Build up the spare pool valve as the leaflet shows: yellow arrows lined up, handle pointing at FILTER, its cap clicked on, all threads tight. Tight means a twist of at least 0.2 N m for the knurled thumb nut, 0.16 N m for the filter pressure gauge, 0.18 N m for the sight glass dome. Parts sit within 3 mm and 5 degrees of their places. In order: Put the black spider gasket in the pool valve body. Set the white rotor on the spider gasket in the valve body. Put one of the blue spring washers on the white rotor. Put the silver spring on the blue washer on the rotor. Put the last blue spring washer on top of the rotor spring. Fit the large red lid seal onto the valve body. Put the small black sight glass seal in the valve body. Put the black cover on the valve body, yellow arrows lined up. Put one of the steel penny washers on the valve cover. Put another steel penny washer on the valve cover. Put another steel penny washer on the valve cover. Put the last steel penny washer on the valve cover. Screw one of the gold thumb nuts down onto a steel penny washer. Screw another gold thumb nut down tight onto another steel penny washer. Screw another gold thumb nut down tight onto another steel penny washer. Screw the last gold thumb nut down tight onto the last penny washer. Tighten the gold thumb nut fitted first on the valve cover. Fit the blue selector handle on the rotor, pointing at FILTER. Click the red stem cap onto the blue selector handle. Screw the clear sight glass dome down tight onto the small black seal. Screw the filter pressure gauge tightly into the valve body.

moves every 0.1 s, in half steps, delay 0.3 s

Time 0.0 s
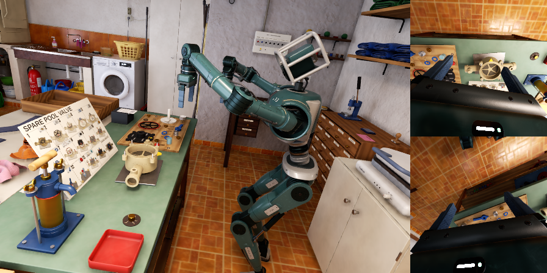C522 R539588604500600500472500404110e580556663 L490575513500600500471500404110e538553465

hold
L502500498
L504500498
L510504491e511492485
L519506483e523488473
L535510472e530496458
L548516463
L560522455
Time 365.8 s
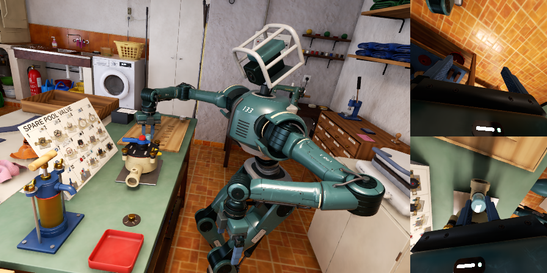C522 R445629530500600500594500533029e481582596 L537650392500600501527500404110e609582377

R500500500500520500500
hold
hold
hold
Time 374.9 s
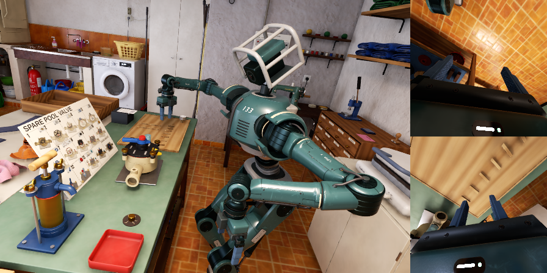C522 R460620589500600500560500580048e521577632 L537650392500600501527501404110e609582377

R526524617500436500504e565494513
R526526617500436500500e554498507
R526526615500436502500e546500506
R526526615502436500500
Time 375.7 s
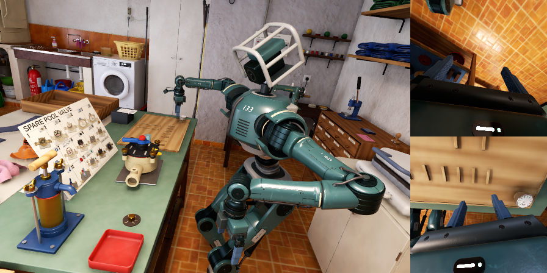C522 R472628638500600499473501596057e547574637 L537650392500600501527501404110e609580377

R521524589502450500503
R513520561502464500500e488510501
R508516538502478500500
R501508516500490500500
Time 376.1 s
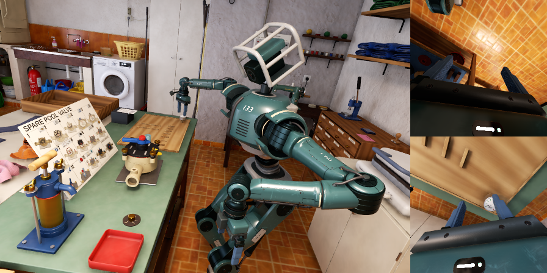C522 R478634661499600500434500575061e549573637 L537650392500600501527501404110e609580377

R500504504
hold
hold
hold
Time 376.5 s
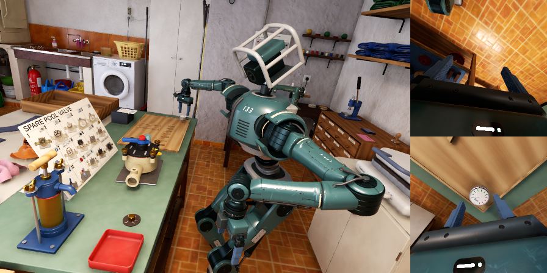C522 R480637671499600500421500562064e547575637 L537650392500600500527500404110e609581377

R498504500
R496510500
R496520498
R496526498
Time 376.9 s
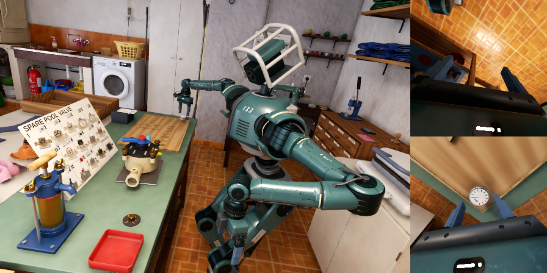C522 R480638671500600500421500562064e547575637 L537650392500600501527500404110e609581377

R498528498
R498526500
R500520500
R500512500
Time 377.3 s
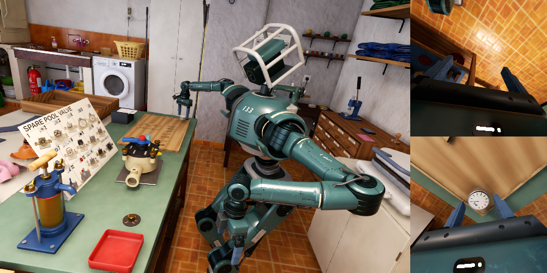C522 R479642670500600500421500562064e545575637 L537650392500600501527500404110e609581377

hold
hold
R498500500500498500473
hold
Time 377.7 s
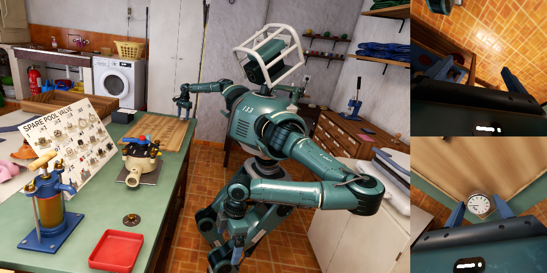C522 R479646670500600500421500562064e544575637 L537650392500600501527500404110e609581377

R500500500
hold
hold
hold
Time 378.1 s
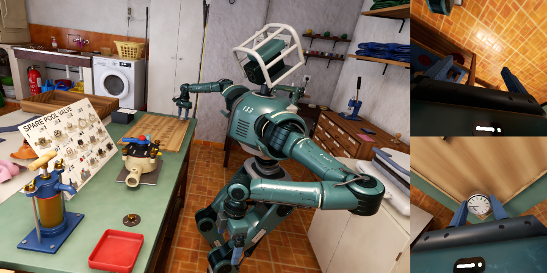C522 R479646670500600500421500561049e544575637 L537650392500600501527500404110e609581377

R500496500
R500490500
R500476500
R500460500
R498440494
R495428486500496500500
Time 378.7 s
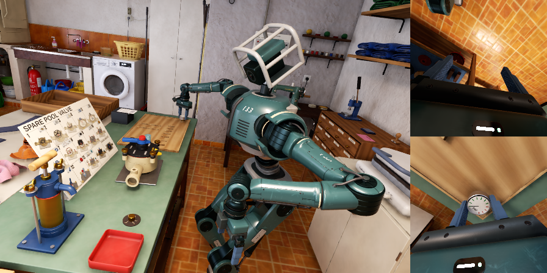C522 R479645670500600500421500561048e545575637 L537650392500600500527500404110e609581377

R492422466502486500500
R487422443500476500500e508502502
R482422419500468500500
R477422401500460500500
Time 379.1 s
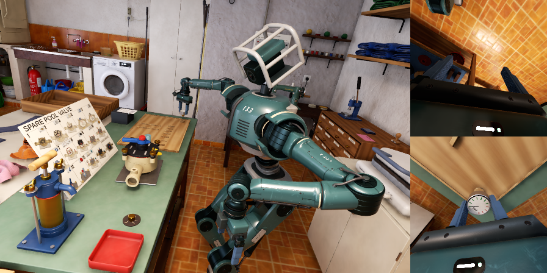C522 R478634669499600500420500560048e546574637 L537650392500600500527500404110e609581377

R478424393500456498500
R476426387498456498500
R476440387498456498500
R476454387498454500500
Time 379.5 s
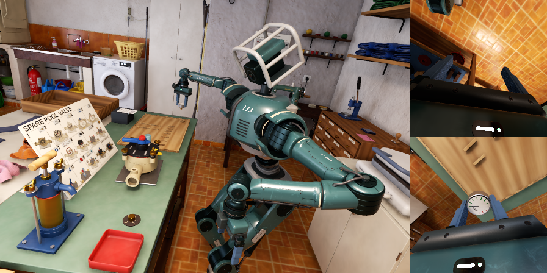C522 R475617654499600501409499541048e548573637 L537650392500600500527500404110e609581377

R478472387498454500500
R478486387498456500500
R480496389500456498500
R480500391500456498500
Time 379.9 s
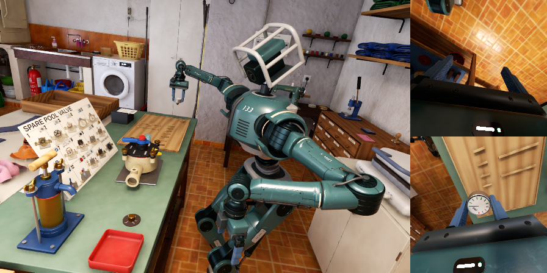C522 R470604631499600501400499510048e541573637 L537650392500600500527500404110e609581377

R480502387498454500500
R480502389498456500500
R482500391500456500500
R482498389500456500500e424502464 Le500500498
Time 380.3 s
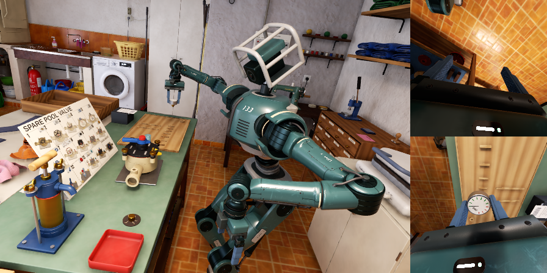C522 R465602607500600501403500477048e530574635 L537650392500600500527500404110e609581377

R482500389498456500500
R482498391498456500500
R484500391500456500500
R484500389500456500500e427494438
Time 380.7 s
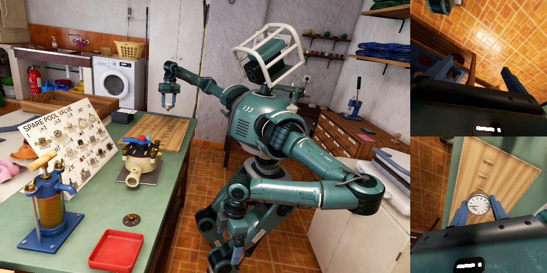C522 R461602584500600501415500447048e514576629 L537650392500600500527500404110e609581377

R484500389498456500500e435478437
R484500389498456500500e441470435
R484500391500456500500e444464429
R484500391500456500500e446472421
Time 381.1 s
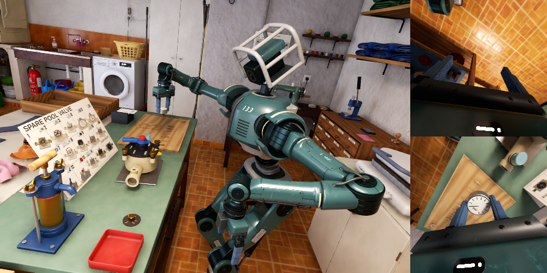C522 R457602561500600500436500423048e498576617 L537650392500600500527500404110e609581377

R486498391500456502500
R486500391498456502500e455482410
R486502391498456500500e463474408
R486498391500456500500e469476403
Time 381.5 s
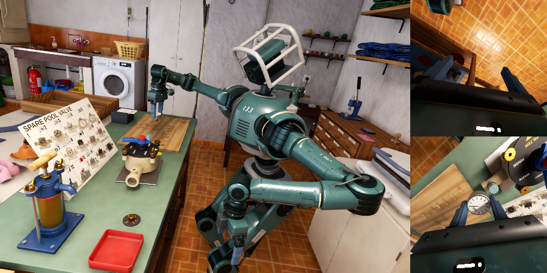C522 R453602537500600500465500406048e485569602 L537650392500600500527500404110e609581377

R488498388500456502500
R488500390498456502500
R488500388498456502500
R486500389500456502500
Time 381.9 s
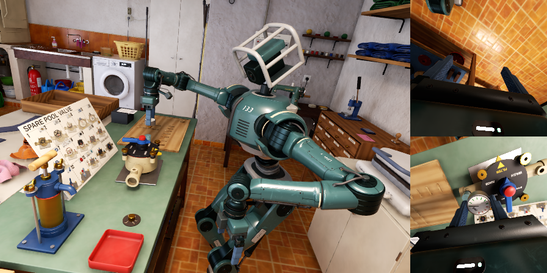C522 R450602514500600500497500400048e476565582 L537650392500600500527500404110e609581377

R488502388500454500500
R488508390498456500500
R489522394498458502500
R489538400500460502500
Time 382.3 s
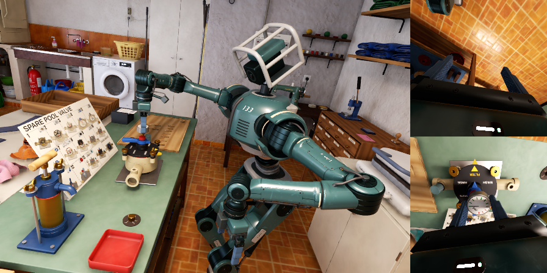C522 R447602491500600500528501404048e473564559 L537650392500600500527500404110e609581377

R492552420500468502500
R493558444498478502500
R495554472498488502500
R497544490
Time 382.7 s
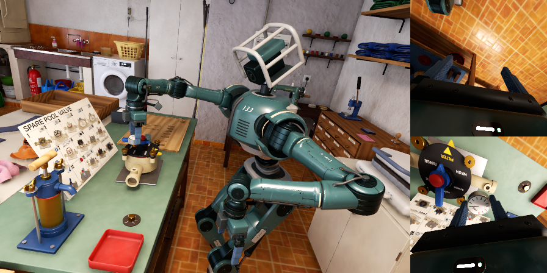C522 R445607468500600500557500418048e477565535 L537650392500600500527500404110e609581377

R500528498
R500514500
hold
R500502500
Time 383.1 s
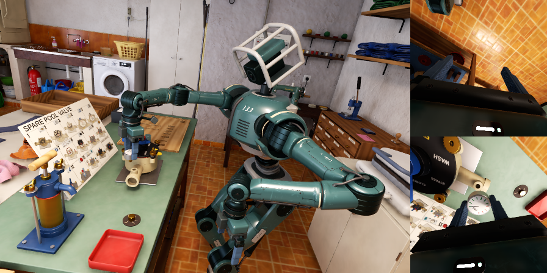C522 R444618461499600500565500424048e479570527 L537650392500600500527500404110e609581377

hold
hold
R502500502
R502502502
R504510506500500498500
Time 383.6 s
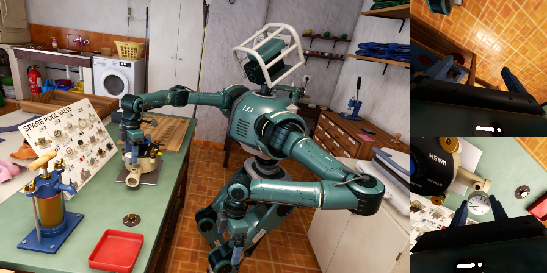C522 R444620460499600500565500424048e479572527 L537650392500600501527500404110e609581377

R509516510
R513518511500500496500
R512518509
R508516508
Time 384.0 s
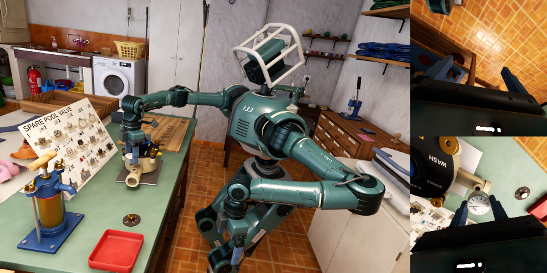C522 R445622461500600500565500424048e479572528 L537650392500600501527501404110e609581377

R504514506500500498500
R502516502
R502518500
R500514500
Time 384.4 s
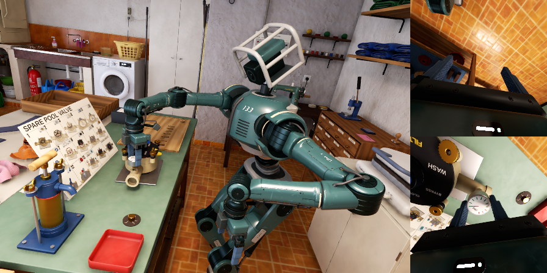C522 R447625463501600500565499424048e477574531 L537650392500600501527501404110e609581377

R500508500
R502504502
hold
hold
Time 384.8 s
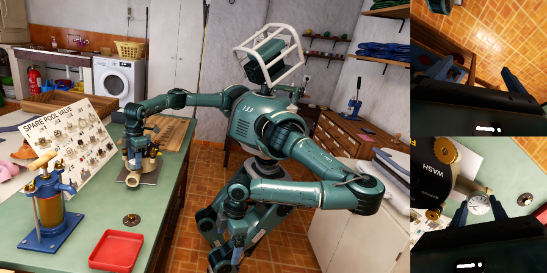C522 R447628463501600500565499424048e477576532 L537650392500600501527501404110e609581377

R502504502500536500500
R502504500502576500500
R502504502502604498500
R502504502502614498500
R502504502502622498500
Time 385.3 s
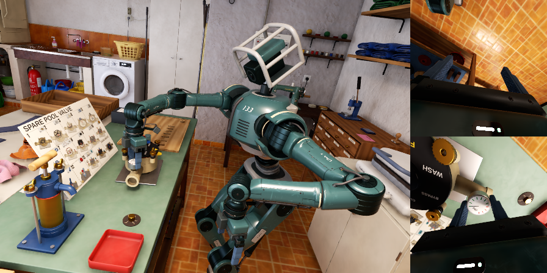C522 R447628463501600499559499419048e477576532 L537650392500600501527501404110e609581377

R500504502502624498500
R500504502502624496500
R500504502502622496500
R502504502502624498500
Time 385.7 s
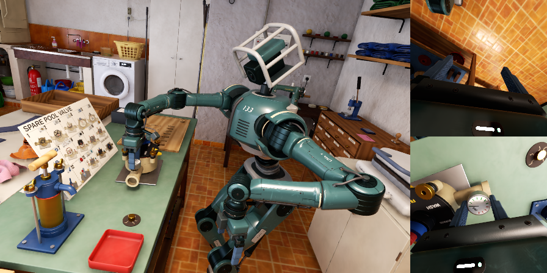C522 R447628463501600499483499401048e477576532 L537650392500600501527501404110e609581377

R502504502504624498500
R502504502504624496500
R502504502502622496500
R502504502502624496500
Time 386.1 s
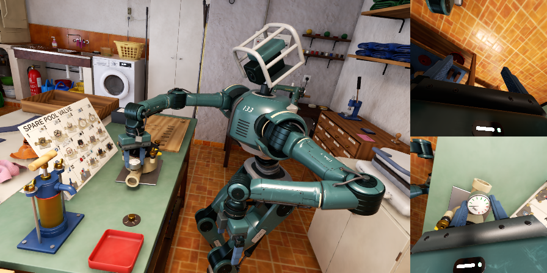C522 R447628463500600499408500461048e477576532 L537650392500600501527500404110e609581377

R502504502502624496500
R502504502502624496500
R502504502502624494500
R502504502500622496500
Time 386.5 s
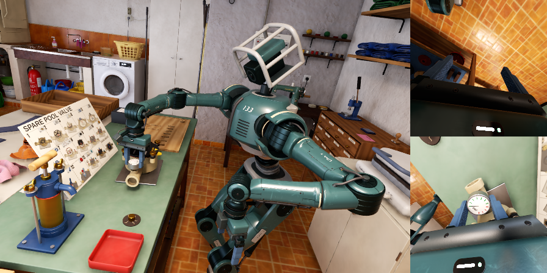C522 R447628463500600499407500536048e477576532 L537650392500600501527501404110e609581377

R502504502500624496500
R502504502500624496500
R502504502500624498500
R502504502500624498500
